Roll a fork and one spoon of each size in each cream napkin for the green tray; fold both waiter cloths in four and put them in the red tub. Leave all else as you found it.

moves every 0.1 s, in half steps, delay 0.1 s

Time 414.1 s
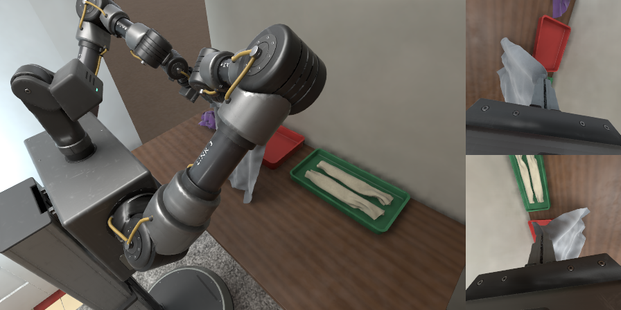C543 R513620410539584537439554442002e515540335 L470620456539584537562446557002e395539461

hold
hold
hold
hold
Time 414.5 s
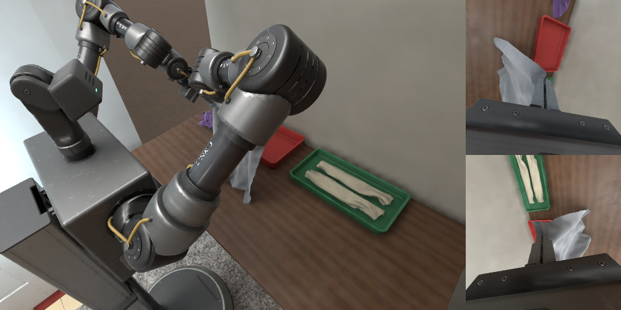C543 R513620409539584537439554442002e515540335 L470620456539584537562446557002e395539461

hold
hold
hold
hold
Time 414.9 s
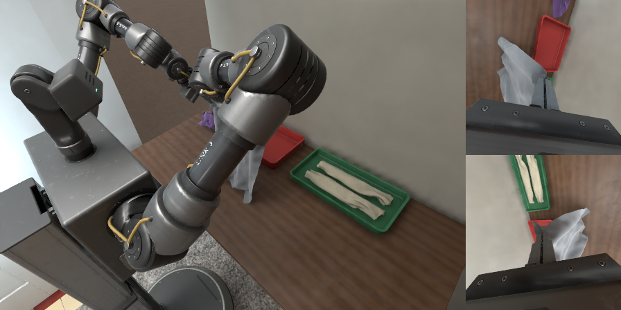C543 R513620409539584537439554442002e515540335 L470620456539584537562446557002e395539461

hold
hold
hold
hold
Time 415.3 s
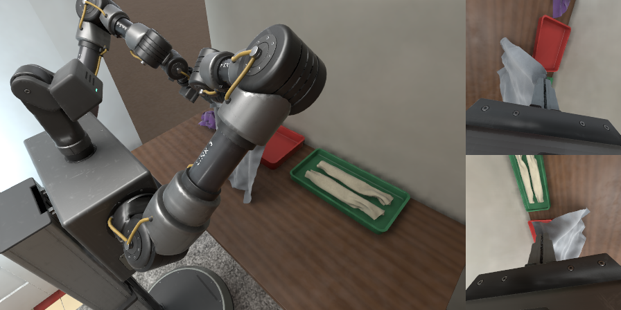C543 R513620409539584537439554442002e515540335 L470620456539584537562446557002e395539461

hold
hold
hold
hold
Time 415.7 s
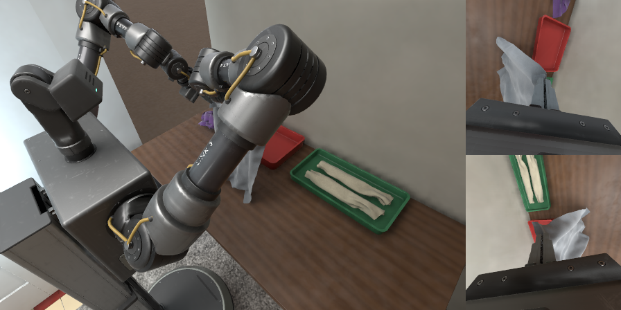C543 R513620409539584537439554442002e515540335 L470620456539584537562446557002e395539461

hold
hold
hold
hold
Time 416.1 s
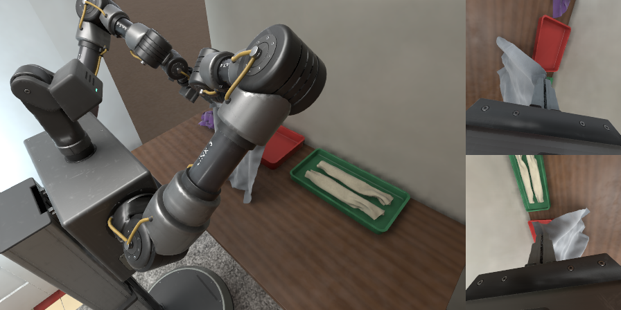C543 R513620409539584537439554442002e515540335 L470620456539584537562446557002e395539461

hold
hold
hold
hold
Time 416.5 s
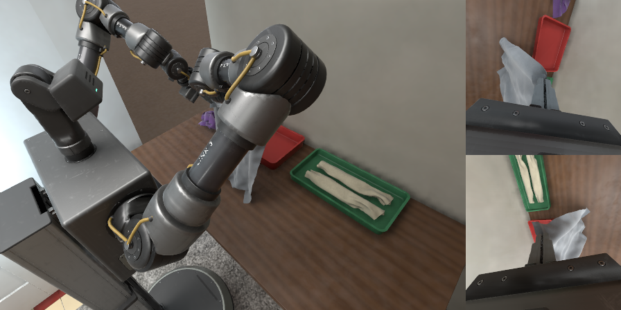C543 R513620409539584537439554442002e515540335 L470620456539584537562446557002e395539461

hold
hold
hold
hold
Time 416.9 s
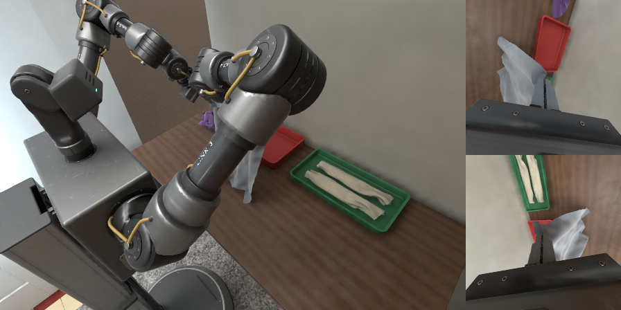C543 R513620409539584537439554442002e515540335 L470620456539584537562446557002e395539461

hold
hold
hold
hold
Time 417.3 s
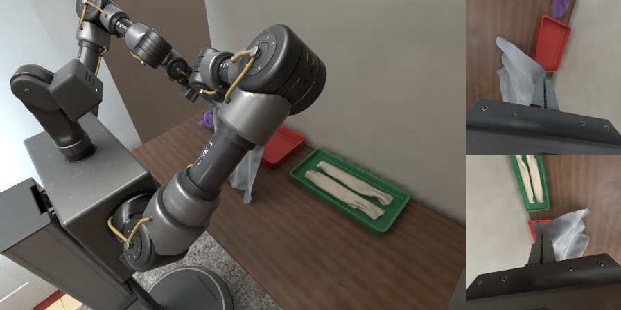C543 R513620409539584537439554442002e515540335 L470620456539584537562446557002e395539461

hold
hold
hold
hold
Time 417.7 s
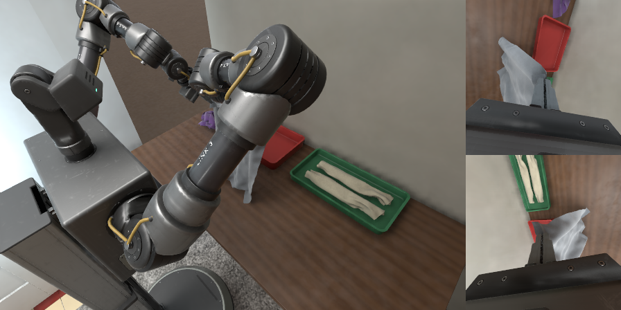C543 R513620409539584537439554442002e515540335 L470620456539584537562446557002e395539461

hold
hold
hold
hold
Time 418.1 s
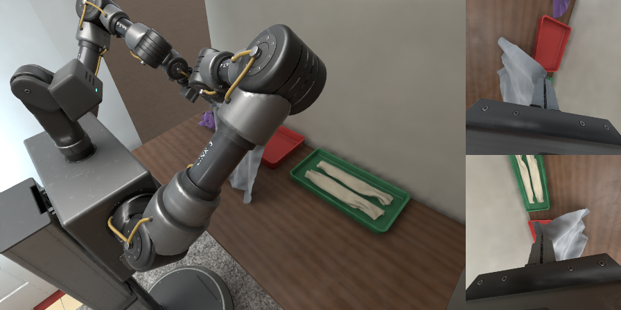C543 R513620409539584537439554442002e515540335 L470620456539584537562446557002e395539461

hold
hold
hold
R500496500 L498496500
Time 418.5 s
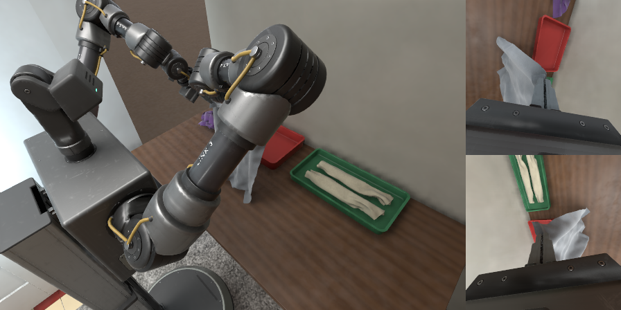C543 R513620409539584537439554442002e515540335 L470620456539584537562446557002e395539461

R502492500502500498500 L498490502502500498500
R502484498 L496482502
R502478494502500498500 L494478500502498498500
R502472494502500498500 L494472500502498498500
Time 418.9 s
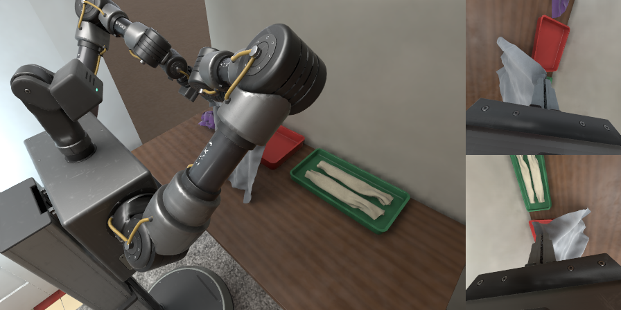C543 R513619409540584537439555443002e515540335 L470619456540584537561445557002e394539461

R504472494504500498500 L494472500502500496500
R504472494504500496500 L496470502502500496500
R504476494 L494474502502500498500
R504480496 L496480504
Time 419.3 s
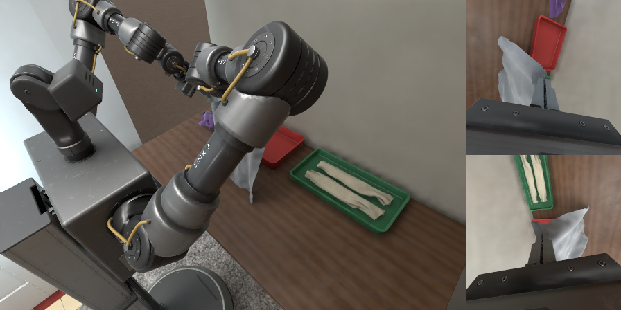C543 R514614408541582539440557444002e514538332 L469614456542583538560444557002e391537461

R504486498 L496486502502500500500
hold
hold
hold
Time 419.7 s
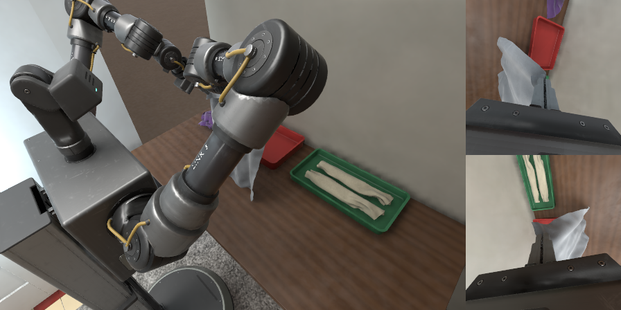C543 R514611408542582539440557444002e514537330 L468611457542582539560443556002e389536460

R500500498
hold
R502500498 L498500502
hold
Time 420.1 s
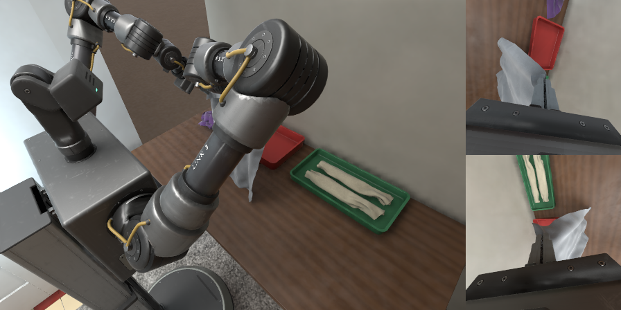C543 R514611408542582539440557444002e514537330 L468611457542582539560443556002e389536460

R504500496 L496500504
R504500496 L496500504
R504500494 L494500504
R500500500 L500500500
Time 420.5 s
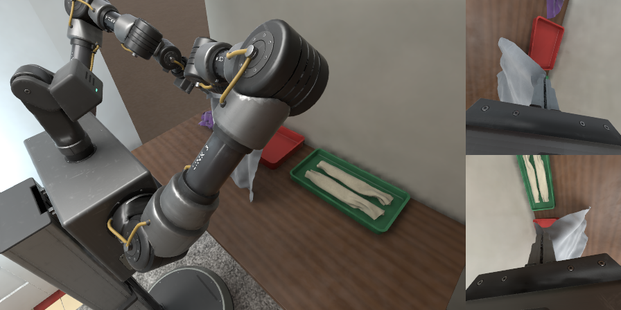C543 R514611407542582539440557444002e514537329 L468611457542582539560443556002e389536460

hold
hold
hold
L498500500
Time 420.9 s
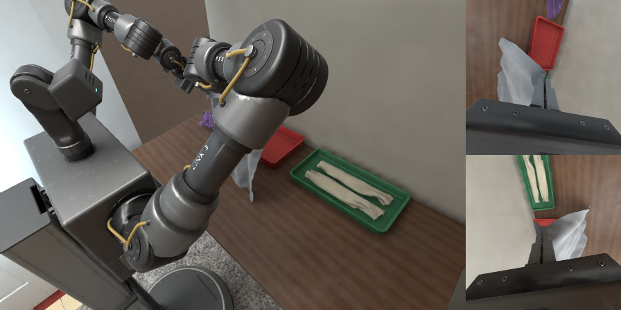C543 R514611408542582539440557444002e514537330 L468611457542582539560443556002e389536460

hold
hold
hold
hold
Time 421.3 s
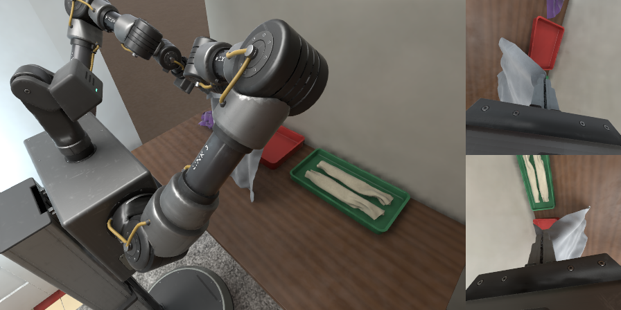C543 R514611408542582539440557444002e514537330 L468611457542582539560443556002e389536460

hold
hold
hold
hold
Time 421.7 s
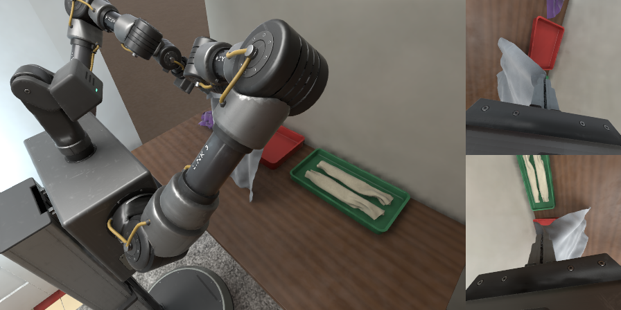C543 R514611408542582539440557444002e514537330 L468611457542582539560443556002e389536460

hold
hold
hold
hold
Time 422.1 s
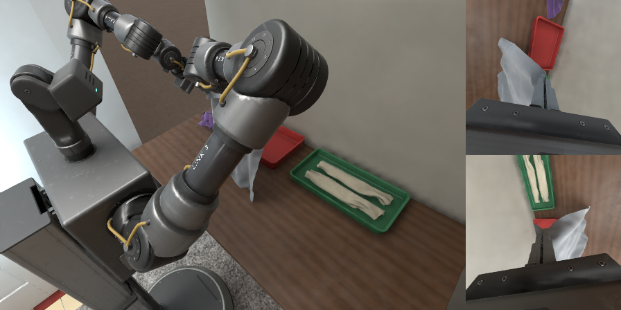C543 R514611408542582539440557444002e514537330 L468611457542582539560443556002e389536460

hold
hold
hold
hold
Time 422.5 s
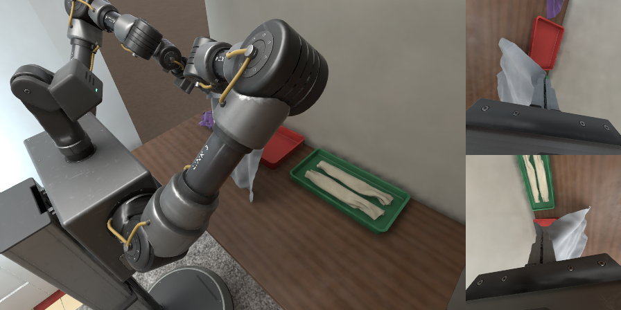C543 R514611408542582539440557444002e514537330 L468611457542582539560443556002e389536460

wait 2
R496502494498500500500 L494500496500498502500
R489502489496500502500e487488491 L487500491496498504500
R478500478492500507500e479478484 L478498480493500509500
R470500468489500511500e478478480 L468498470489500511500
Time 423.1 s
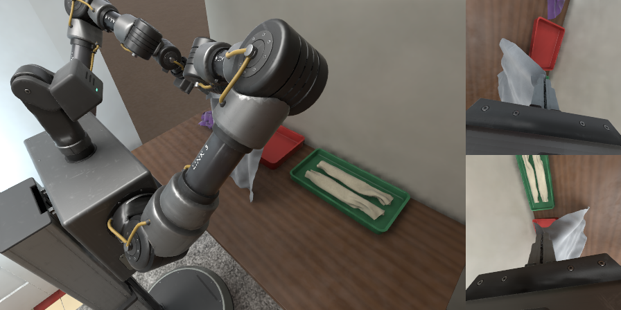C543 R513611407541583539440556443002e513536329 L467611456541583539560444557002e389535460

R459498461485500515500e487484481 L459498461487500515500
R455500455483502519500e493490481 L453500455483500519500
R452500453481502519500 L452500453482500521500
R452500451479500520500 L452500453482500521500
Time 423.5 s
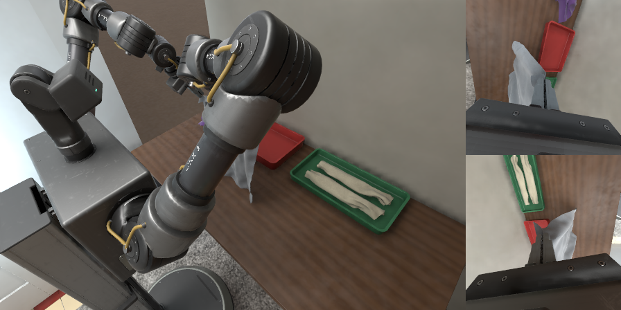C543 R507611401534589532436546439002e510533326 L460611450534589532564454561002e386534459

R450500452479500520500 L450500454482498521500
R450500452480500522500 L448498452480500522500
R448500452480502522500 L448498452480500522500
R450500452480500522500 L450498452480500522500e486496499
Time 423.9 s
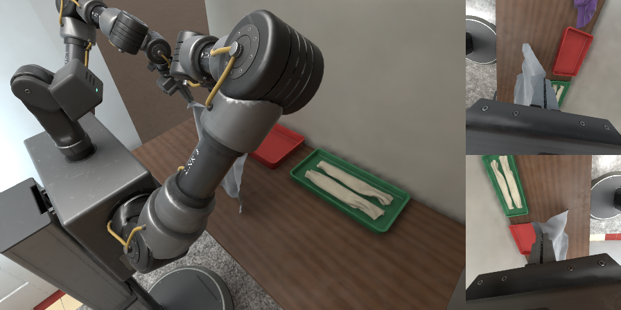C543 R498611392522595521431530435002e510532323 L452610441522595521569470566002e384533458

R450500454479500520500 L450502454482500521500
R452500453480500522500 L450502454480500522500
R452502453480500522500 L452502453480500522500
R453504455478500522500 L453502455480500522500
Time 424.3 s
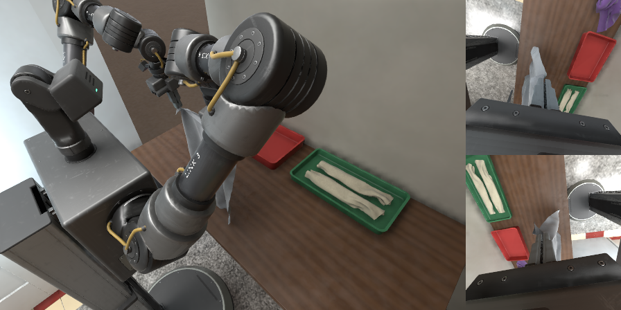C543 R488610384510599509428513432002e510532321 L443610432509599509572487568002e382533459

R453506455478500522500 L453504455480500524500
R455504455478500522500 L453504457478500524500
R455504455478500524500 L453506455478500524500
R455504455478500524500 L455504455478500524500e501516520
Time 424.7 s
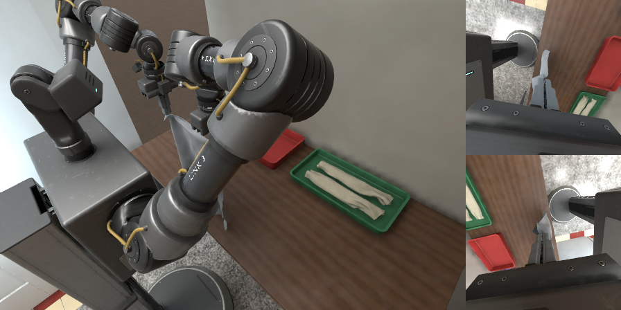C543 R480611376496600496427494432002e513534320 L434611424496600496572506569002e381535461

R455506455478500524500 L455506455478500524500e503518520
R455506455478500522500 L455504457478500524500
R457508457478500522500 L455508459480500522500
R459512463480500522500 L459514463481500519500
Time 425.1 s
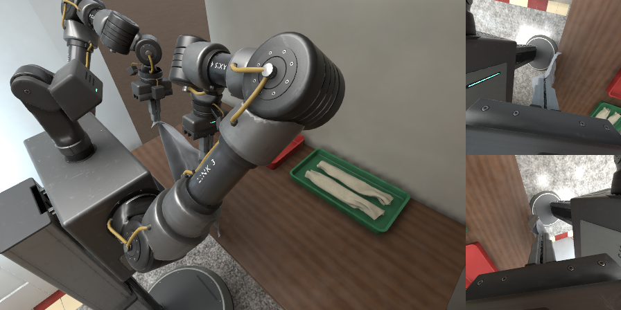C543 R471612367482597482430475434002e518538321 L426612416481597482570526567002e382538465

R466520468483500519500 L466522468481500517500
R472530472485500517500 L470530472483500517500
R478538478487500513500 L476536478487500515500
R481544481489500511500e526536522 L481544481489500513500
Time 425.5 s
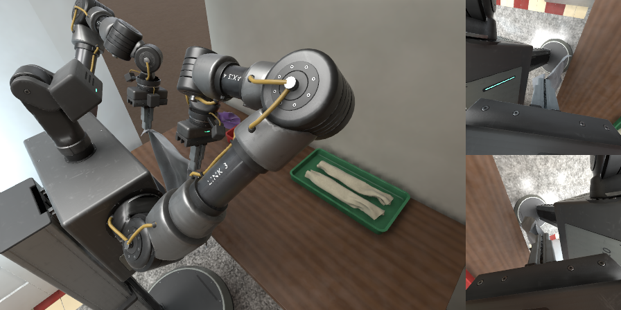C543 R465615361471591472433460437002e524545323 L419615410471591472566541563002e384545472

R485548485491500511500e524534522 L485548485491500511500
R485550485491500511500 L485552487491500509500
R489556489493500509500 L487556491492500507500
R491562491494500504500 L491560493494500504500
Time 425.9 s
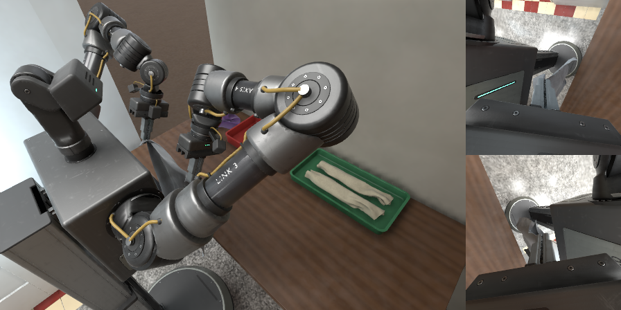C543 R462624359464587466437451440002e528551328 L416624407464587466563549560002e390552476

R496568494496500502500 L494566494496500504500e535536511
R498572496498500502500 L496572496
R500576498 L498576498
R500578498 L500578500
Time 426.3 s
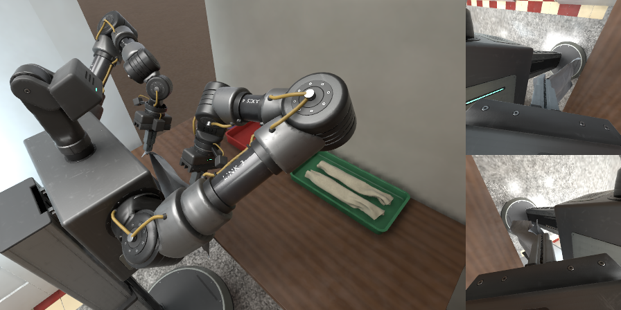C543 R461636358462585464438448442002e532559334 L415636406462585464561553559002e396560479

R500580498 L500580500
R500578500e509548539 L500578502
R500578500 L498578502
R500576498 L498578502
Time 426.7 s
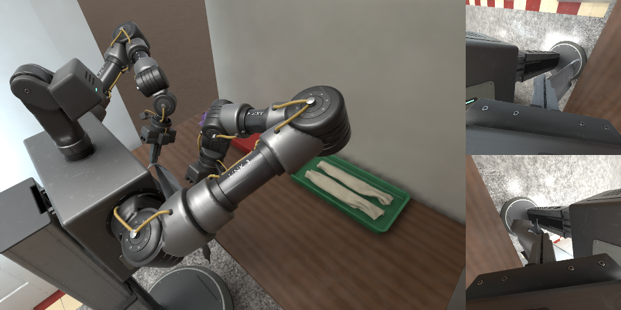C543 R461649357462585464438448442002e534569342 L415648406462585463561553559002e404570481

R500576498 L498578500e536556501
R502578500 L500578500
R504576502 L502574502
R506574506502500498500 L506572506502500498500
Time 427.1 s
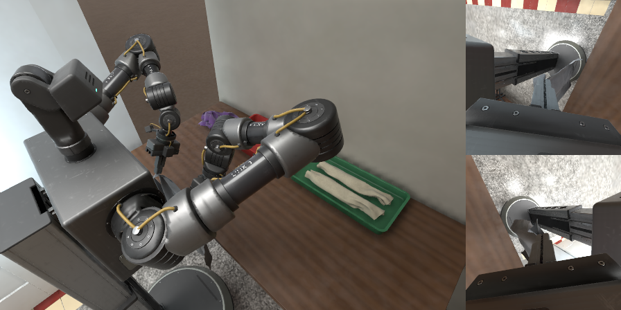C543 R461665357462585464438448442002e536580349 L415665406462585463561553559002e410580482

R511570507502500496500 L509570509504500496500
R513568511504500496500e500548520 L511568513504500496500
R515564513504500496500e501542516 L513564515506500496500
R517562515506500494500e501542514 L515562515506502496500
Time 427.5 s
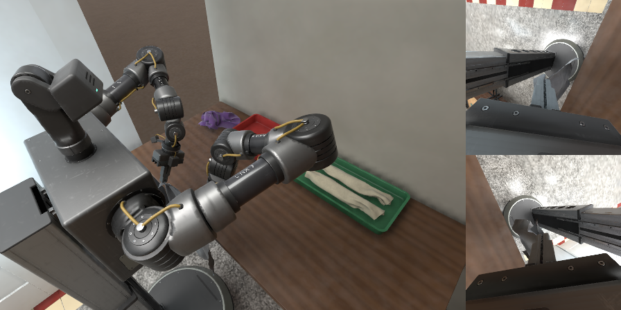C543 R462679359463586465437449441002e536591354 L416678407463586465562551560002e415592482

R517562515506500494500e499542514 L515562515506502496500
R517562515506500494500e499544512 L517562517506500496500
R519558517506500494500e497538510 L520558521506500494500
R522556520506500494500e499536508 L522556522506500494500
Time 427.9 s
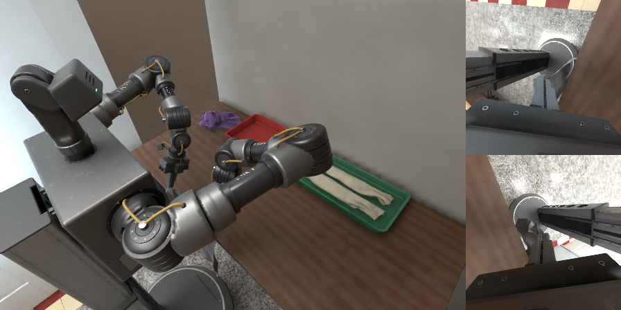C543 R465690362466588468436453440002e536599356 L420690410465588467564548561002e418600482

R528548526506500494500e498524506 L526548526507500491500
R532544528507500491500 L528542530507500491500
R536538531509500491500 L535538534509500491500
R537534533509500491500 L537534535509500491500
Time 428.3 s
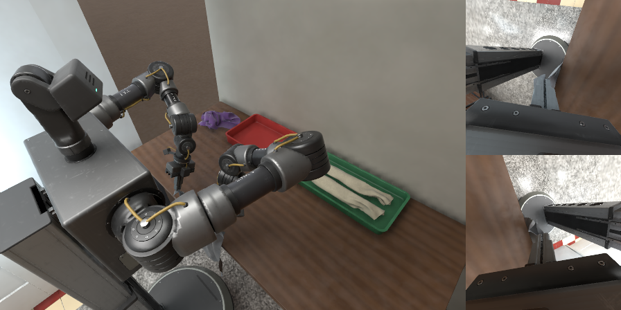C543 R469699366469590470434457438002e536605357 L423699414469590470566543562002e418606481

R537532535509500489500 L537534537509500491500
R539532535507500489500 L537532537509500491500e506506496
R539532535509500489500 L537532537509500491500e508506495
R539532535509500491500 L537532535509500489500
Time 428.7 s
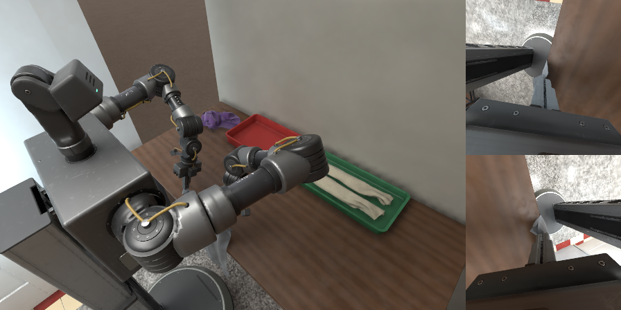C543 R477706373475594476432465436002e535608358 L431706421474594476568535564002e419608481

R534530532509500491500 L535530534509500491500
R530526528505500492500 L530526528507500491500
R522518520506500494500 L522518522506500494500
R515512515504500496500 L515512515504500496500
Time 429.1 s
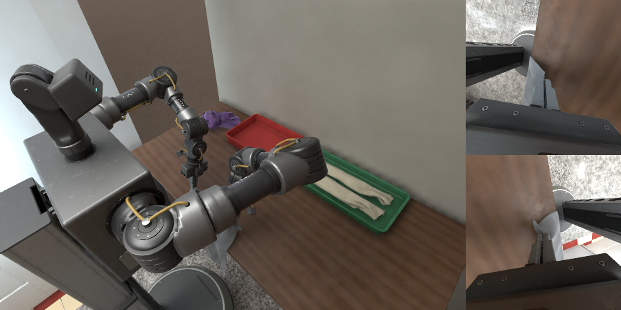C543 R484712379480596481430472434002e535610359 L438712427480596481570528566002e420610480

R507506508 L507506510
hold
hold
hold
